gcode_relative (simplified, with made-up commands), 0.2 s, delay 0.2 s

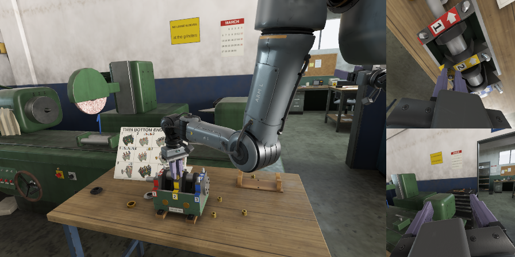R 534 -207 1333, 97 16 19, 14 -98 10, 80. L 370 521 975, 0 0 -100, 55 -83 0, 16. Base. Camera -355 419 1370, 96 3 -28, 2 -100 -5

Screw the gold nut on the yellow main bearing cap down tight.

T2 G91 G1 X0.0 Y0.0 Z0.0 A-0.1 B0.0 C-24.5 S0.2
